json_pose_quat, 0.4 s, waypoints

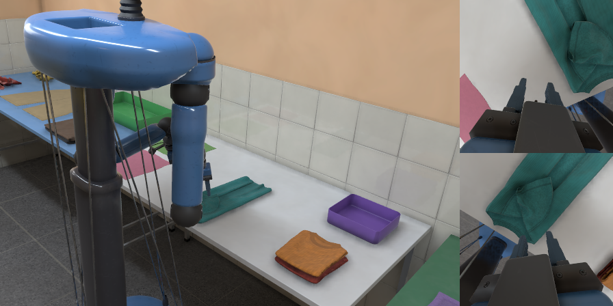R 289 -44 111, 23 2 -97, 77 -61 17, 40. L 339 154 115, 30 1 -95, -64 -74 -21, 41. Base. Camera -719 -1178 953, 65 64 -40, 72 -69 5
{"right": {"position": [0.289, -0.044, 0.111], "rotation": [0.041, 0.892, 0.437, 0.109], "gripper": 0.040}, "left": {"position": [0.339, 0.154, 0.115], "rotation": [0.058, -0.922, 0.357, -0.139], "gripper": 0.041}, "base": [0.000, 0.000, 0.000]}

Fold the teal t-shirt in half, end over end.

{"right": {"position": [0.275, -0.062, 0.093], "rotation": [0.025, 0.814, 0.577, 0.056], "gripper": 0.041}, "left": {"position": [0.296, 0.114, 0.095], "rotation": [0.031, -0.838, 0.540, -0.072]}}
